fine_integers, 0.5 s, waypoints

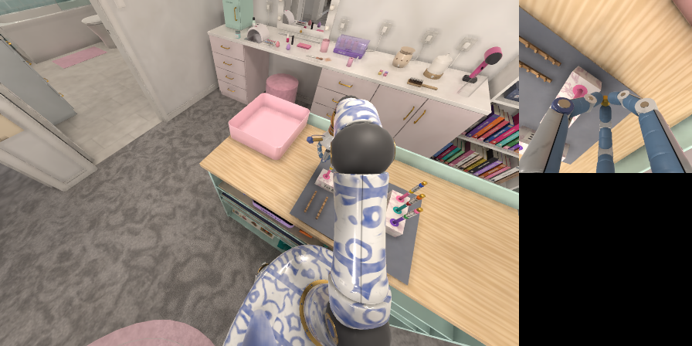R 557 218 124, 1 0 -100, 99 12 1, 10, tips 0 -13 146, 11 6 146, -12 7 146. Base. Camera 0 190 715, 47 31 -83, 55 -83 0
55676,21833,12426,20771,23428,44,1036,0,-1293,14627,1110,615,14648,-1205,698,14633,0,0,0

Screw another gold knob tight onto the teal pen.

55228,20498,22007,18523,25270,-42,0,0,-937,14440,662,366,14426,-788,430,14433,1,-7,-1
